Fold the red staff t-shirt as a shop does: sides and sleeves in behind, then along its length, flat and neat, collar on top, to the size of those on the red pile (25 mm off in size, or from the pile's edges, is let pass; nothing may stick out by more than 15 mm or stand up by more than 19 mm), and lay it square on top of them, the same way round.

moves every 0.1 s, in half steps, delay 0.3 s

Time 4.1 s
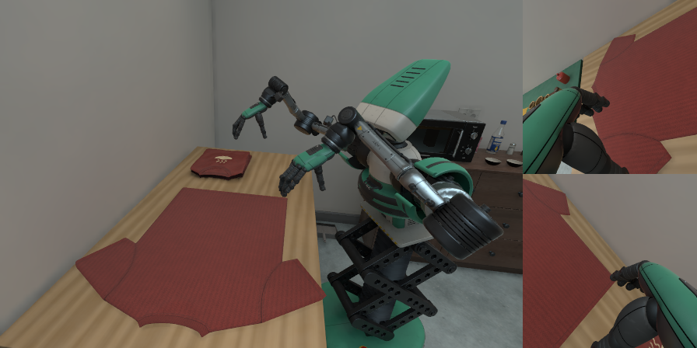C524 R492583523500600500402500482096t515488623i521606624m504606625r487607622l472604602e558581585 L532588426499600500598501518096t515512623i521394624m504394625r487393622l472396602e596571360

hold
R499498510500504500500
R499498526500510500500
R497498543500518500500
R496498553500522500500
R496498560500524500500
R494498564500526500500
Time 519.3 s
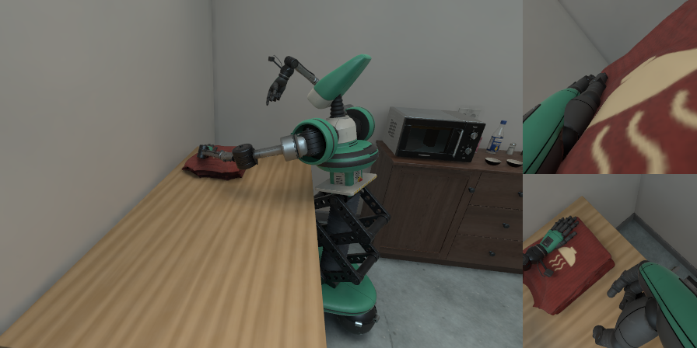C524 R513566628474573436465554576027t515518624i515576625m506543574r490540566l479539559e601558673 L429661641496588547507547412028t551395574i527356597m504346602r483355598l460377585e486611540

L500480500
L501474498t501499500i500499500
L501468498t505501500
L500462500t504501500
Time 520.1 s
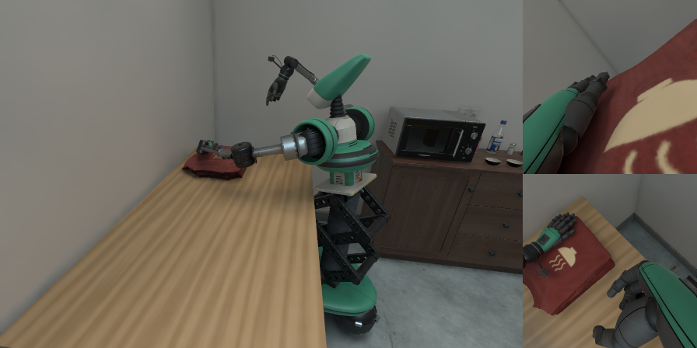C524 R513566628474573436466554576027t515518624i515576625m506543574r490540566l479539559e601558673 L428653641496588547507547412029t554395575i527356597m504347602r483355598l460377585e485608537

L503448497498496499500i500499498e492466485
L504448495496492499500i500499498e492460479
L505458494496490499500i500498497e493464478
L504474495496492499500i500498497
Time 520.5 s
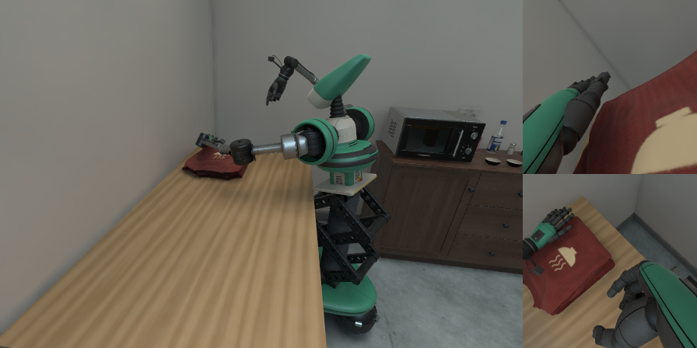C524 R513566628474573436466554576027t515518624i515576625m506543574r490540566l479539559e601558673 L428644641496588547507547412029t554396575i527358598m504347602r483355598l460377585e483603535

L503488497497494500500
hold
hold
hold
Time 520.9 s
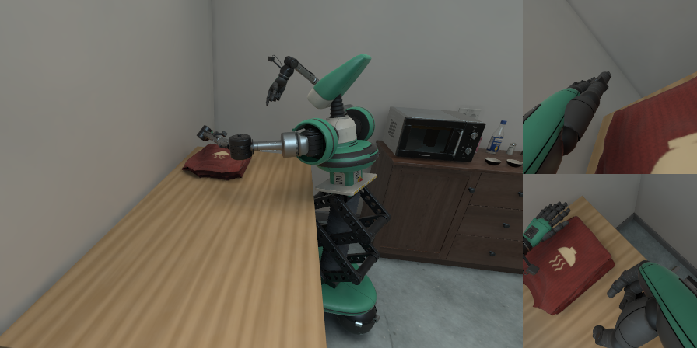C524 R513566628474573436466554576027t515518624i515576625m506543574r490540566l479539559e601558673 L429635640494589544512545411029t556396575i526359600m504347602r483355598l460377585e482597531

hold
hold
L500498503
hold
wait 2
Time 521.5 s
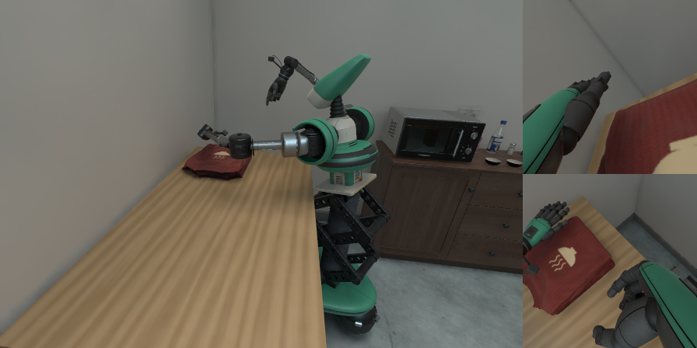C524 R513566628474573436466554576027t515518624i515576625m506543574r490540566l479539559e601558673 L429635640493590544513544411028t556396575i526359600m504347602r483355598l460377585e482596530

L514498496500502500500
L527500494500504500500
L536500492500506500500
L540502490498506499500
L546502490498506499500
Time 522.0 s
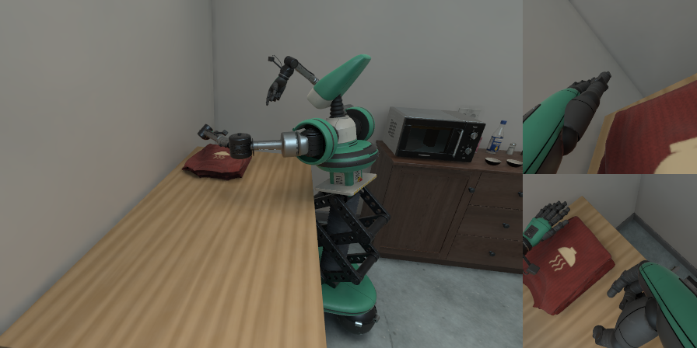C524 R513566628474573436466554576027t515518624i515576625m506543574r490540566l479539559e601558673 L430635640494590544513544411028t556396575i526359600m504347602r483355598l460377585e482596530

L549502490500506500500
L553504488501508498500
L556506491501508498500e504494471
L557506489500508500500e502492473
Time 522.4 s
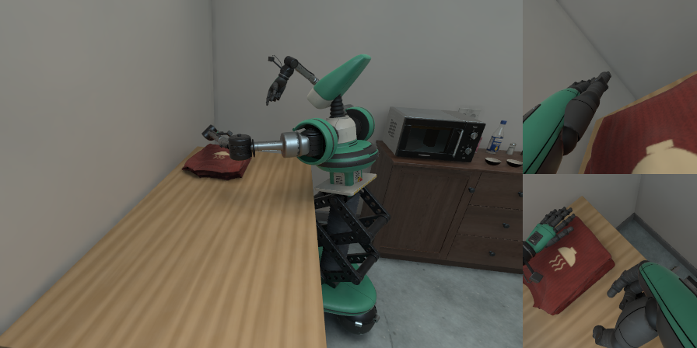C524 R513566628474573436466554576027t515518624i515576625m506543574r490540566l479539559e601558673 L438635639495590544509544411028t556396575i526359600m504347602r483355598l460377585e482595524

L559504490500510500500e504492474
L563508491500510500500
L565506493503510500500
L566512491501508498500
